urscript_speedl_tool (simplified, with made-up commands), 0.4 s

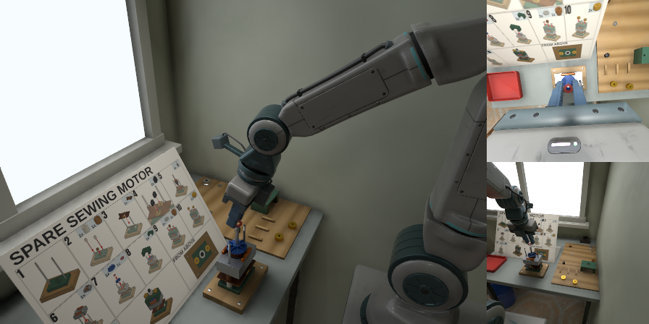R -11 432 541, -28 95 15, 46 0 89, 18. Base. Camera 626, 1 48 87, 100 -1 0

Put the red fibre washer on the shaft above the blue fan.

speedl(in_tool([-0.015, 0.001, 0.050, 0.00, 0.00, 0.00]), a=5)
rq_move(221)
set_base([0.000, 0.000, 0.000])
